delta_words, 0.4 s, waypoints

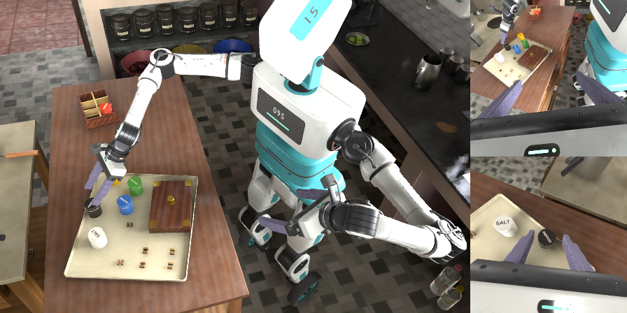R -445 1063 791, -53 79 -31, -51 0 86, 66. L 150 827 584, -49 65 58, 77 0 64, 128. Base. Camera 1164, 2 74 68, 100 -3 0

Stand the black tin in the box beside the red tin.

R left 11 down 40 near 9 tipaway 0 L right 0 B500500500
